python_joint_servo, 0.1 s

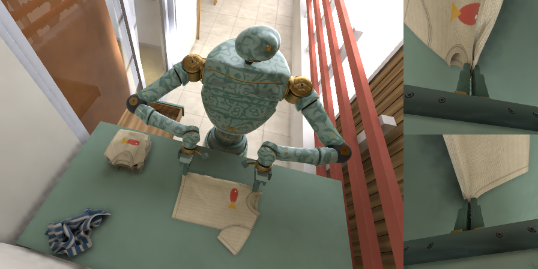R joints 77 46 -93 127 70 -97 25, 457 -168 847, 44 0 -90, 90 0 44, 3. L joints 76 47 -87 128 75 -103 24, 457 170 866, 43 0 -90, -90 1 -43, 5. Torso joints 286. Base. Camera 886 -24 1811, -57 -10 -82, -25 97 5
right.servo_j([1.352, 0.811, -1.624, 2.210, 1.213, -1.693, 0.436])
right.gripper.move(0.003)
left.servo_j([1.322, 0.817, -1.521, 2.234, 1.304, -1.790, 0.420])
left.gripper.move(0.005)
torso.move(0.286)
base.move(0.000, 0.000, 0.000)

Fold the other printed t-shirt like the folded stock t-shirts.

right.servo_j([1.299, 0.831, -1.651, 2.280, 1.112, -1.716, 0.509])
right.gripper.move(0.001)
left.servo_j([1.260, 0.833, -1.556, 2.298, 1.191, -1.800, 0.485])
left.gripper.move(0.004)
